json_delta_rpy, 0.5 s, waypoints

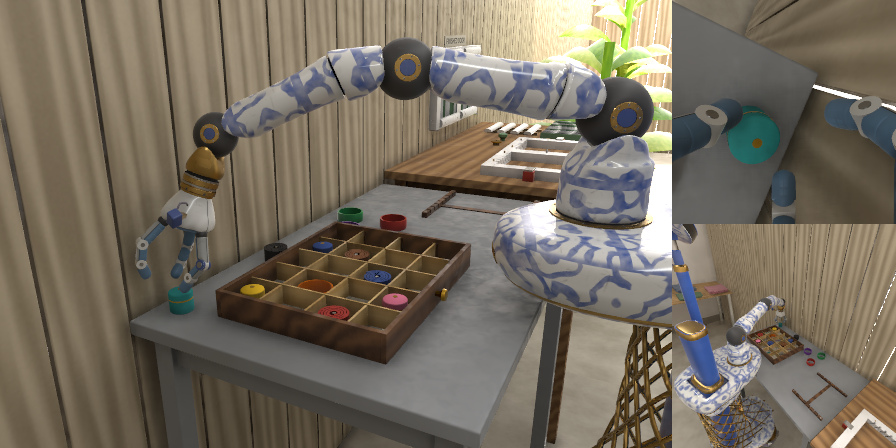R 764 192 70, 30 26 -92, 91 -37 20, 61, tips 0 -39 146, 33 19 146, -33 19 147. Base. Camera 278 988 458, 22 -92 -32, -97 -23 -2

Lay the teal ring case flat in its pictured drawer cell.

{"arm": {"position": {"x": 0.8, "y": -1.4, "z": -18.3}, "rotation": {"roll": 0.1, "pitch": -0.3, "yaw": -0.1}, "grip": 0.36, "thumb": {"thumb_x": 0.0, "thumb_y": 1.2, "thumb_z": 0.0}, "index": {"index_x": -2.1, "index_y": -1.1, "index_z": 0.0}, "middle": {"middle_x": 3.2, "middle_y": -1.1, "middle_z": -1.1}}, "base": {"forward": 0.0, "left": 0.1, "turn_left": 0.0}}
